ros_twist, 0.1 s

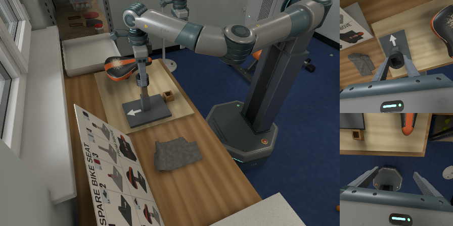R 514 -93 205, 0 0 -100, 0 -100 0, 128. L 760 196 206, 0 0 -100, -5 -100 0, 50. Base. Camera 846 925 747, -19 -67 -72, -96 27 0

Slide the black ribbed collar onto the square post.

right_twist: {linear: {x: 0.000, y: 0.000, z: 0.000}, angular: {x: 0.00, y: 0.00, z: 0.00}}
right_gripper: {position: 0.128}
left_twist: {linear: {x: 0.003, y: 0.001, z: -0.109}, angular: {x: 0.00, y: 0.00, z: 0.00}}
left_gripper: {position: 0.040}
cmd_vel: {linear: {x: 0.000, y: 0.000}, angular: {z: 0.00}}
